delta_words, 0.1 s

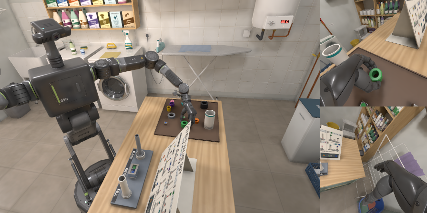R -462 335 315, 0 100 0, 59 0 -81, 96, tips 15 -12 123, 21 106 124, 4 106 125, -13 107 122, -28 104 102. L 115 761 889, -33 90 -29, -66 0 75, 40, tips 15 -17 125, 24 -72 126, 6 -71 126, -10 -40 66, -21 -39 59. Base. Camera 1654, -3 57 82, 100 6 0

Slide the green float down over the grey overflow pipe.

R right 0 L left 9 up 44 near 7 tipaway 0 close 16t500487499i499506499m500503498r500500498l500500499 B500500500
